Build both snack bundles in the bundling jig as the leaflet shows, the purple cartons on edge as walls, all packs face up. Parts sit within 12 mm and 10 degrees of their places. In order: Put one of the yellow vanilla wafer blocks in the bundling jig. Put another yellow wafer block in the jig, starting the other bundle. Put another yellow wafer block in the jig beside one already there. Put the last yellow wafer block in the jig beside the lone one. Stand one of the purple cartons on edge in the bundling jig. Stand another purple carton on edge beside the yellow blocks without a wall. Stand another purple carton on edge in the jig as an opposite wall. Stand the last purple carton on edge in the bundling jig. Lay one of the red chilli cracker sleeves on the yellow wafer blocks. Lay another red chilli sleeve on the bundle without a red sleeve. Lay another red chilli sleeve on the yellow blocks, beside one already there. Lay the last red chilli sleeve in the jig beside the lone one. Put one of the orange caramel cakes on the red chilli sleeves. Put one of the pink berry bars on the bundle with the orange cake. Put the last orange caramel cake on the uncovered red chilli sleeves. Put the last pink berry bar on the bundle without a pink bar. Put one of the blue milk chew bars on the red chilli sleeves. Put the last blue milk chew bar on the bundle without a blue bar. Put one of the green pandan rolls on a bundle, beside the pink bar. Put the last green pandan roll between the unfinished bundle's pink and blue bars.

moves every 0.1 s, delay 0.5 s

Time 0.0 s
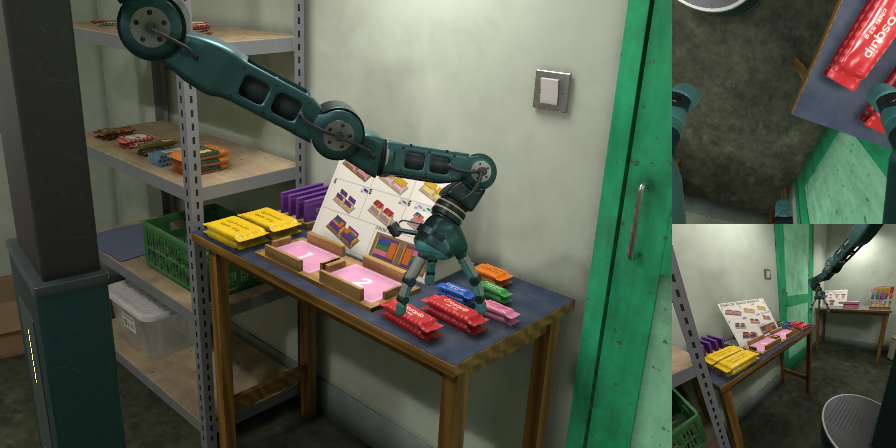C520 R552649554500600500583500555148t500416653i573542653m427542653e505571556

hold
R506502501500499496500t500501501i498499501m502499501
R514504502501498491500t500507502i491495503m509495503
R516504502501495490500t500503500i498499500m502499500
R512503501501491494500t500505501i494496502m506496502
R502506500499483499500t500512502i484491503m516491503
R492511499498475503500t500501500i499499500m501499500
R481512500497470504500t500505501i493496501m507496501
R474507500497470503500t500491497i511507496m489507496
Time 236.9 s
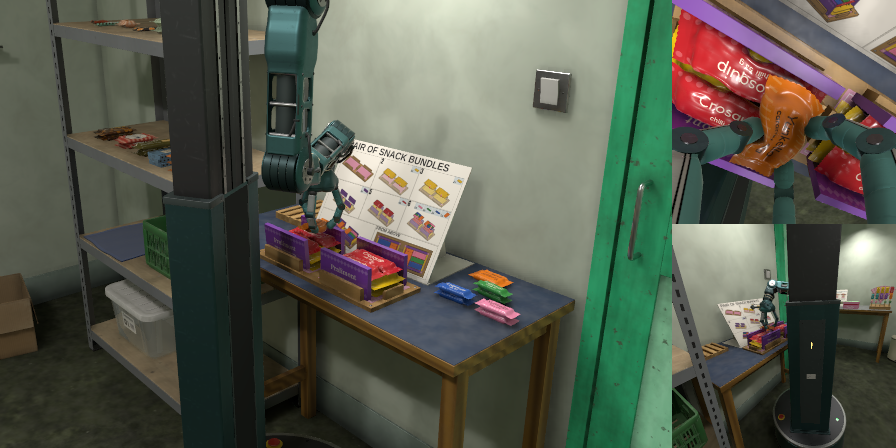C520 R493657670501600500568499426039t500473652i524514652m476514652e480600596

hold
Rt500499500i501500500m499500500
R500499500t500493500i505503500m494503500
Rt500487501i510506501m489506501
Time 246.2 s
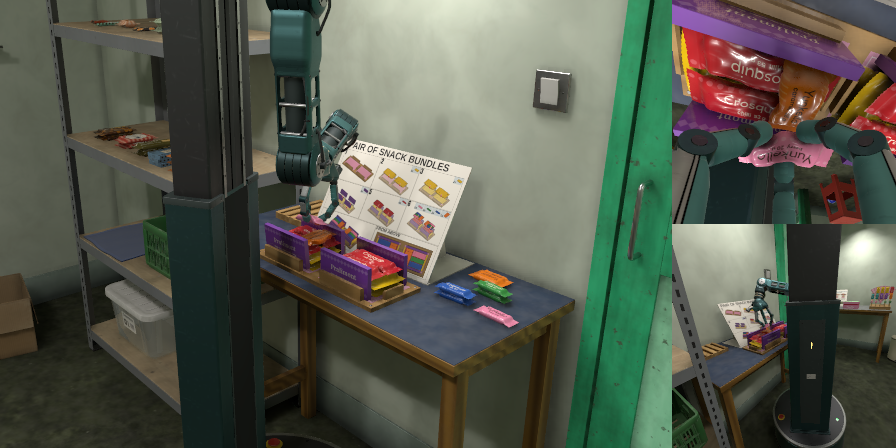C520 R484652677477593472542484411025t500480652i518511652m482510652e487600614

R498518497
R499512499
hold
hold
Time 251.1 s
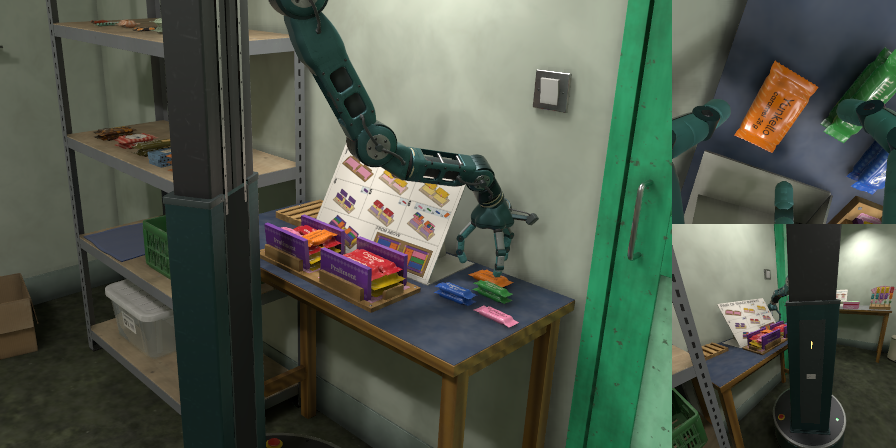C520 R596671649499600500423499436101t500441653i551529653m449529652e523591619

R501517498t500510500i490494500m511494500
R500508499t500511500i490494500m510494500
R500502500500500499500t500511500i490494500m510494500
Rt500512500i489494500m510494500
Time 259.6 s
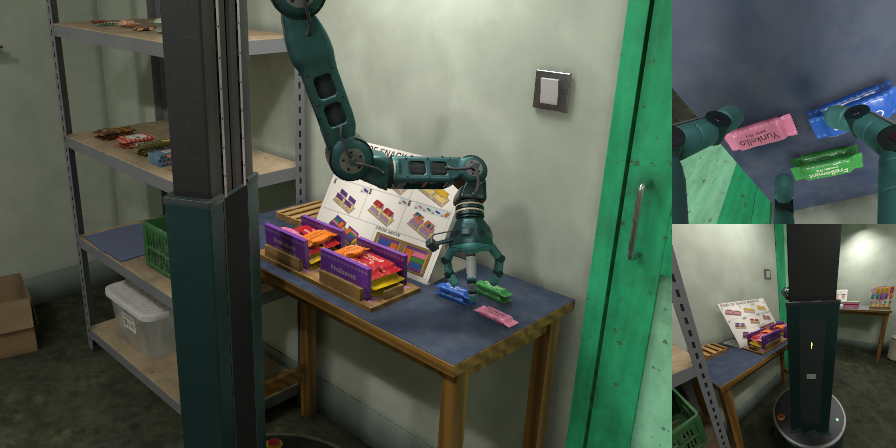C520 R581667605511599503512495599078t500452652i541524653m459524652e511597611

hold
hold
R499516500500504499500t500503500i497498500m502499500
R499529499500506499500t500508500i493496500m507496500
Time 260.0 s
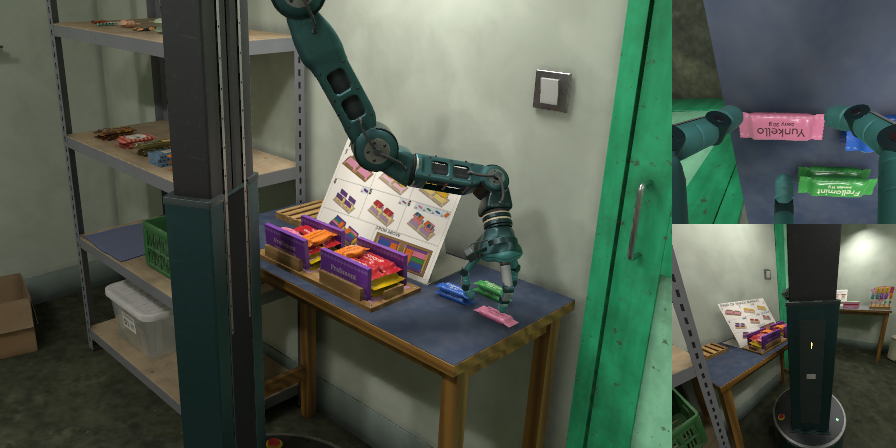C520 R590671600500600500478500598078t500452652i541524653m459524652e524591611

R500528499500505500500t500512500i489494500m510494500
R501517499t500512500i489494500m510494500
R500508500t500512500i489494500m510494500
Rt500512500i489493500m510494500
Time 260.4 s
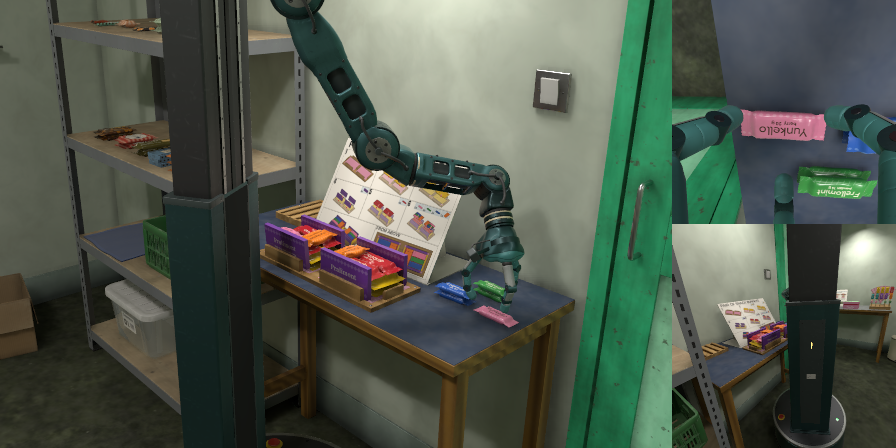C520 R590671600500600500479500598078t500452652i541524653m459524652e524591611

Rt500512500i489494500m510494500
Rt500505500i490494500m511494500
Rt500506500i495497500m505497500
Ri496498500m505497500
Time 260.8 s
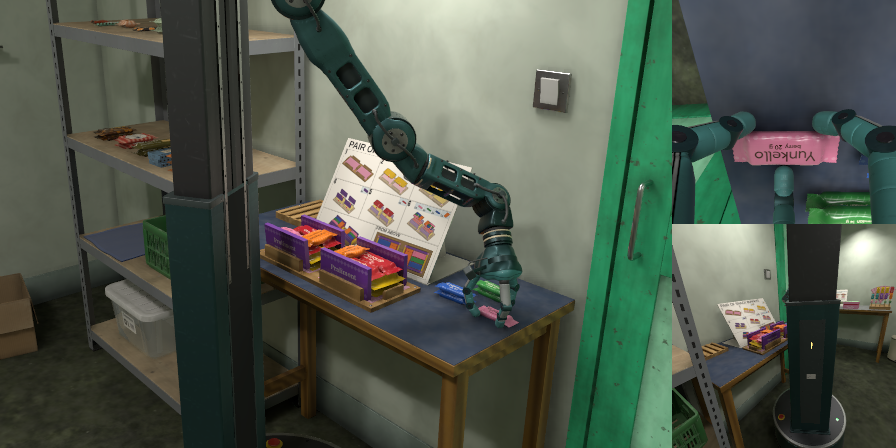C520 R590681600500600500484500599051t500467653i529517653m470517652e533586612

Rt500503499i497498499m503498499
Rt500503499i496498499
Ri496498499m503498499
Ri497498499
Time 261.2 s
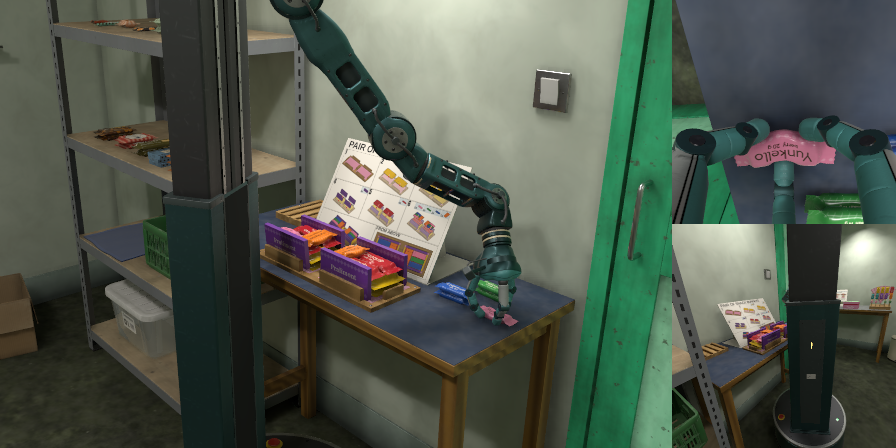C520 R590681600500600500484500599029t500477653i519511653m480512653e533586612

R499498500
R499493500
R500483500m502499499
R500476500
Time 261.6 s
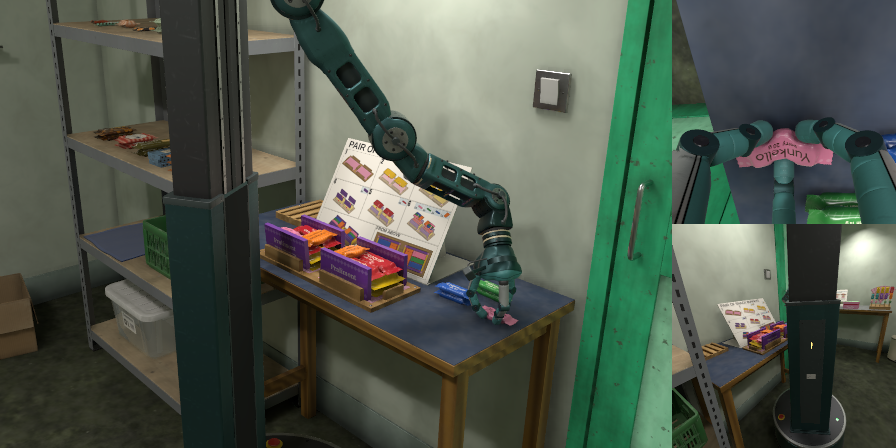C520 R590681600500600500484500599023t500480652i517510652m482511652e533586612

R499482500
R499493500
hold
R501500500
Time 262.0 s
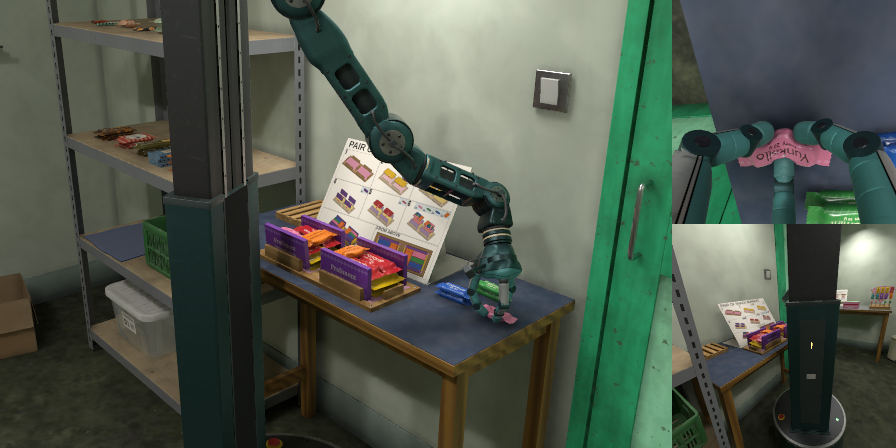C520 R590678600500600500484500599022t500481652i516509652m483510652e529588612

R500499501
R495493503501500499500
R487487506t500501500
R473482513503499497500
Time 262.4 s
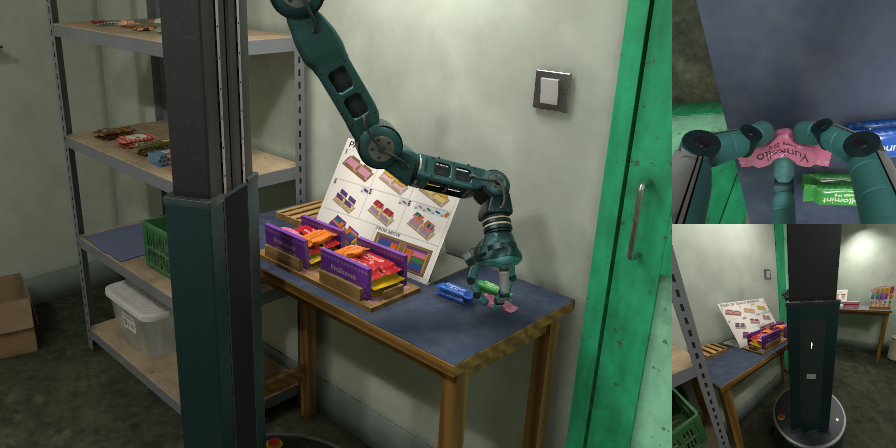C520 R590673600500600500484500599021t500481652i516509652m483510652e526590611

R461480520505499495500
R451480527506498494500
R447480530506498494500
R444481532507499493500
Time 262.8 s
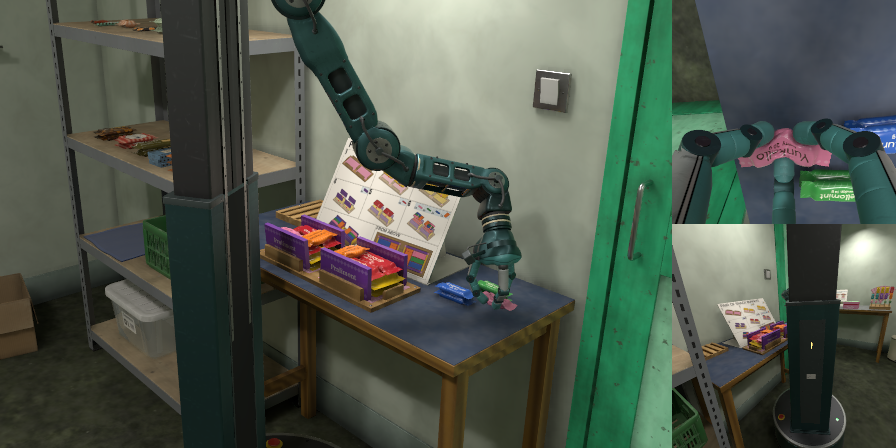C520 R588671601501600501484499599021t500481652i516509652m483510652e522593611

R444481532508499492500
R443484533509498492500
R443487534509498491500
R446490533509499490500
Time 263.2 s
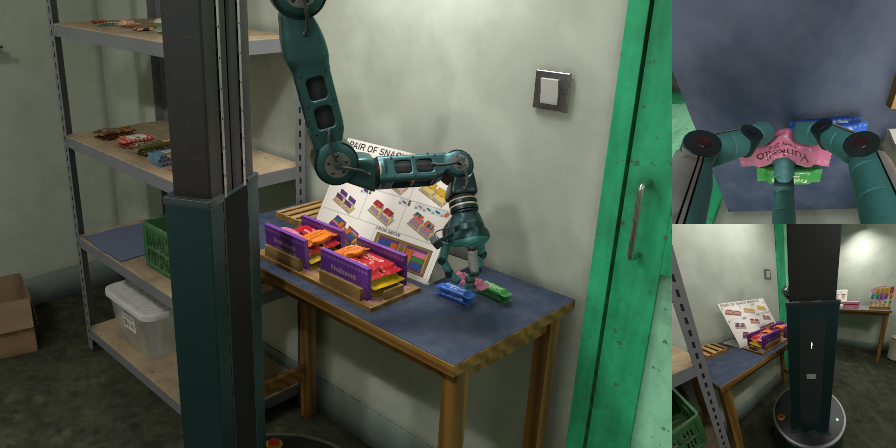C520 R569662611509599508482494598021t500481652i516509652m483510652e496600610

R449492532510499489500m501500500
R459497526509499491500i499500500
R471504518507499493500
R485511512505499496500
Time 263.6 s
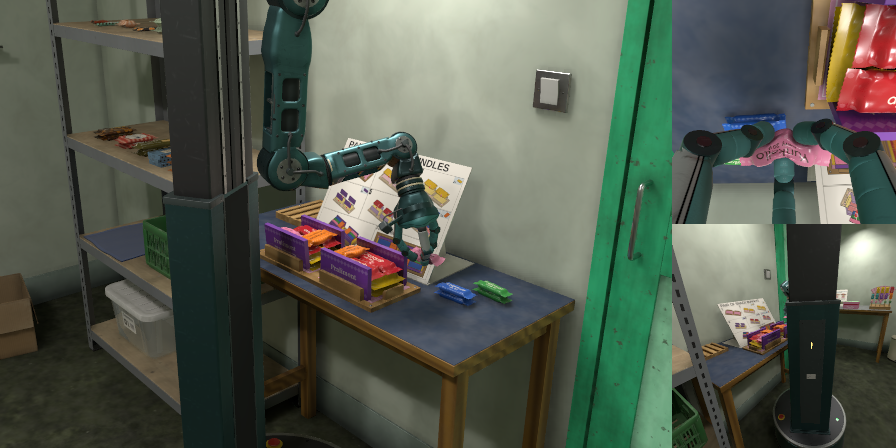C520 R549656623520596518479487597021t500481652i516509652m483510652e477600604

R495517507
R501520504
R502520503
R501514502
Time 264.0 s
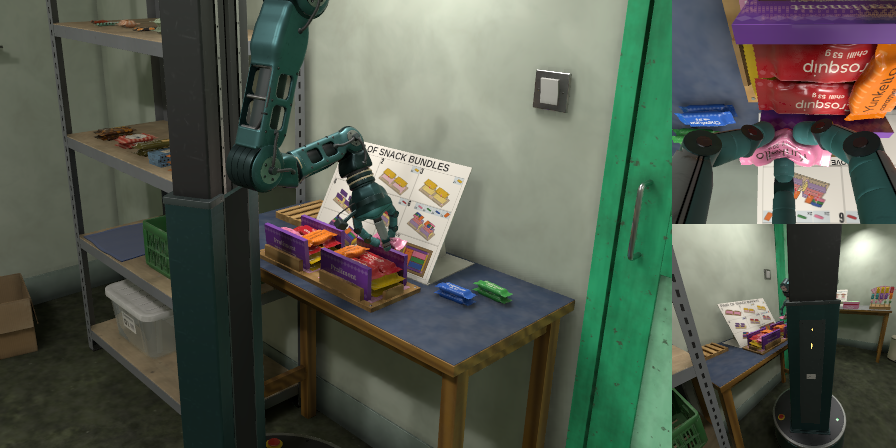C520 R529653635534589529475479594021t500481652i516509652m483510652e467595582

hold
R500501500
hold
hold
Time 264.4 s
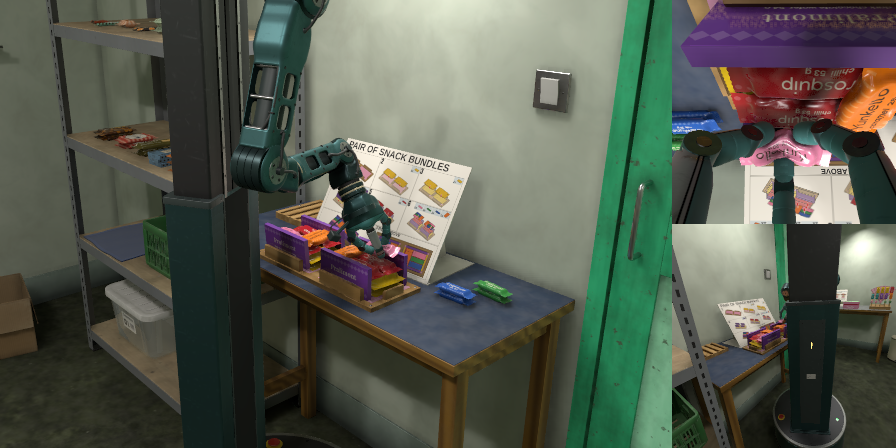C520 R529661638535588531474477594021t500481652i516509652m483510652e468595582

R501500500500500499500t500497500i502501500m498501500
R501499501501500499500t500488501i510506501m491505501
R502498502502500498500t500480500i518510500m484510500
R503496503502500498500t500481500i518510500m483510500
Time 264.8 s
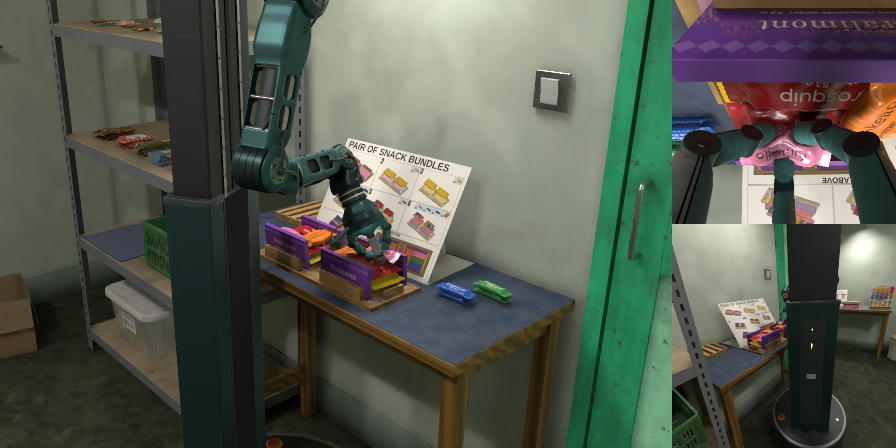C520 R529662638535588532474477594021t500481652i516509652m483510652e468595582

R503497502
R501498501
Rm498501500
R500500500
hold
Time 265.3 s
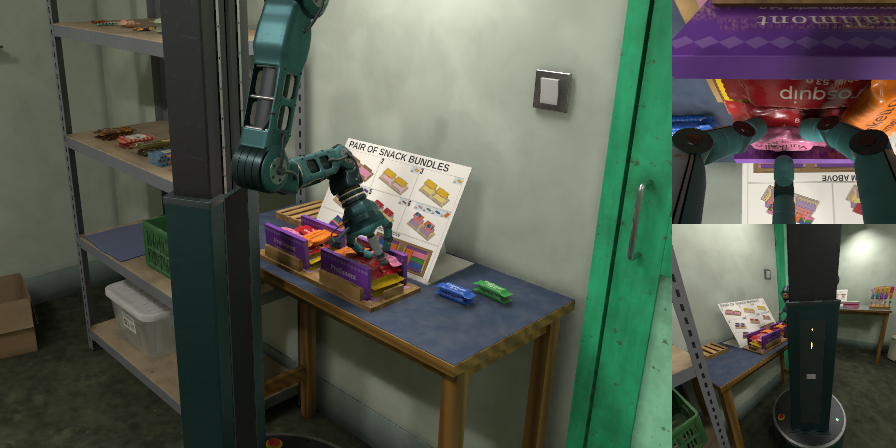C520 R529662638536587533474476593040t500470653i524514653m476514653e468595582

hold
hold
hold
hold
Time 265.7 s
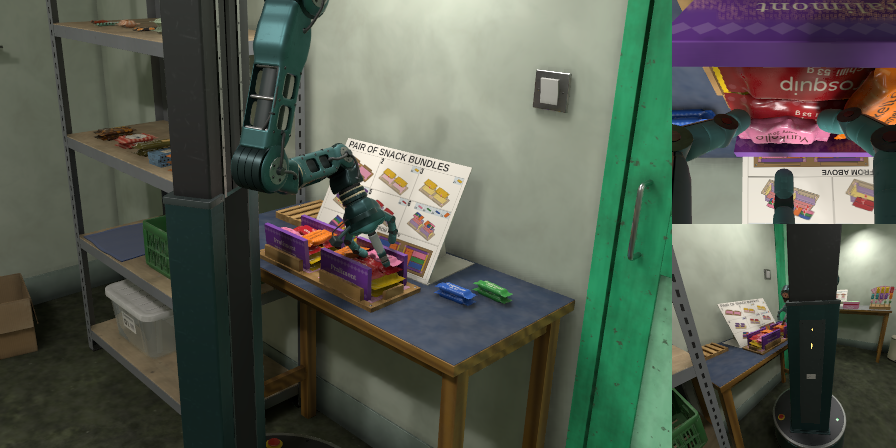C520 R530661639537587533474475593066t500459653i536521652m464521653e468595582

hold
hold
hold
hold
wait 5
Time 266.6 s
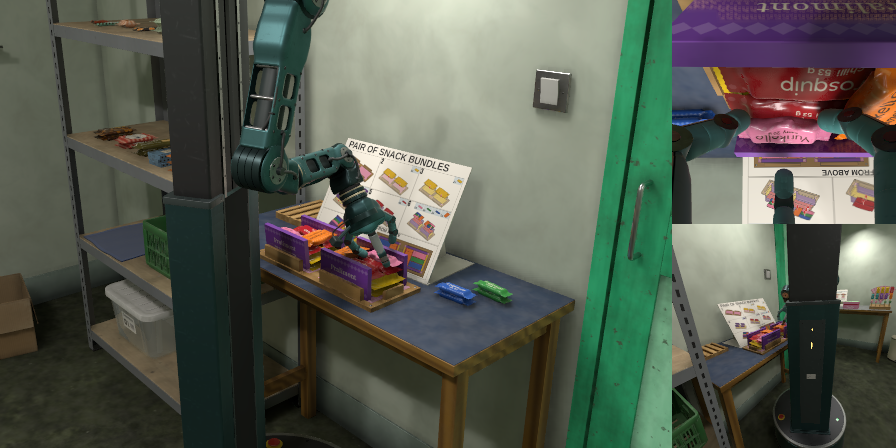C520 R530661639537587533474475593066t500459653i536521652m464521653e468595582

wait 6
R499490499498500502500t500496500i503502500m497502500
R498480498495500505500t500494500i506503500m495503500
R500475497492498507500
R506479496490495508500
R518489494488489507500
R531500492487482506500t500499500
R542507490486474505500
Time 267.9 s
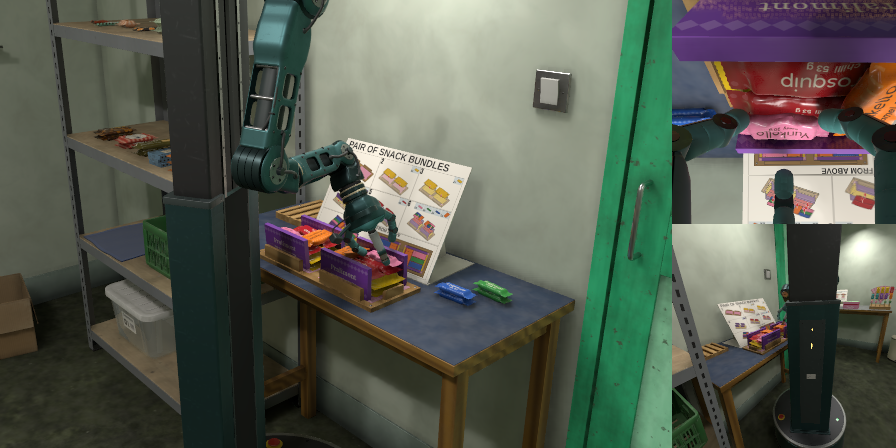C520 R529657638534589531474477594072t500456653i538522652m462522653e468595583

R550509487485468505500
R554514485486465505500
R556519485488464504500
R554524487490463503500
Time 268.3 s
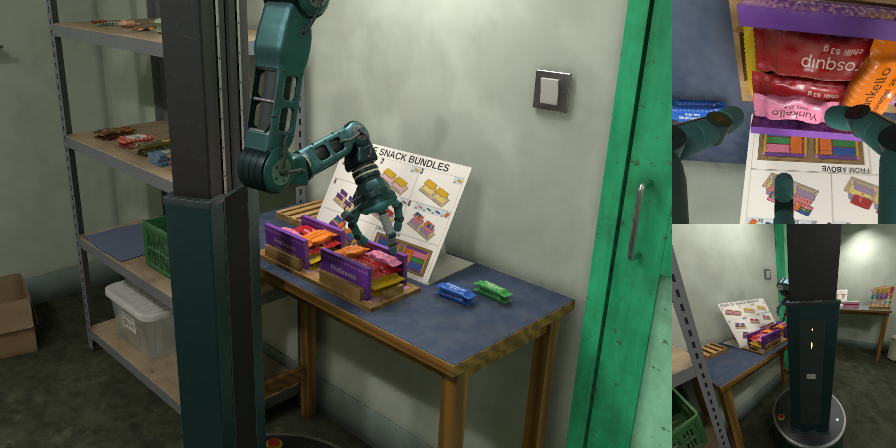C520 R536652636521596520462489592078t500453653i541524652m459524653e471598593

R551525489492464503500
R541521492494472502500
R530515496496480501500
R515508499498489500500
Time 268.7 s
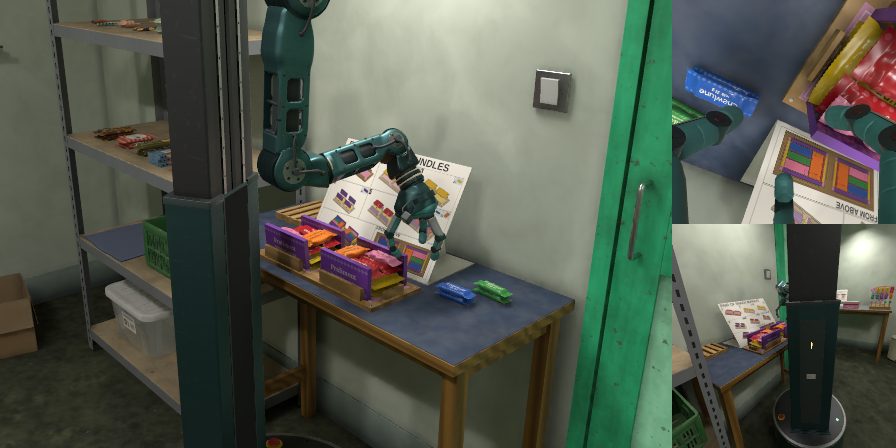C520 R554657631508599509428499569078t500452653i541524652m459524653e478600603

hold
R499500500
hold
R500503500t500503500i498499500m502499500
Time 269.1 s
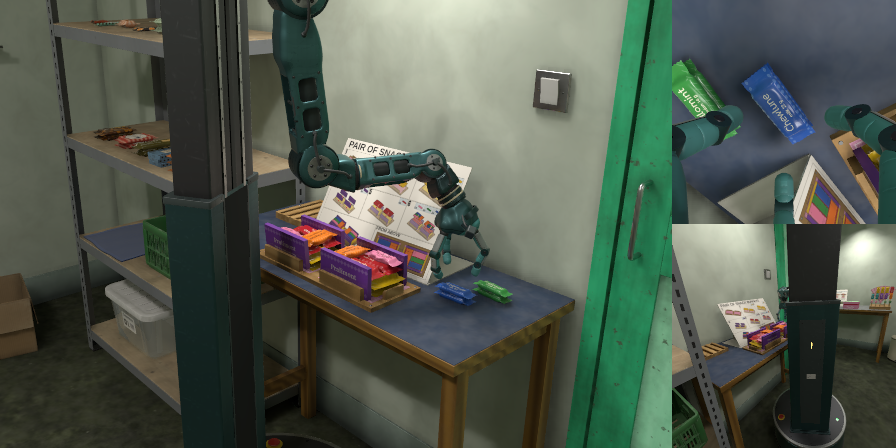C520 R574667626500600500404500529078t500452653i541524652m459524653e495600611

R499516500t500509500i493496500m507496500
R498528500t500512500i490494500m510494500
R498527500501500500500t500512500i490494500m511494500
R499517500t500512500i489494500m511494500
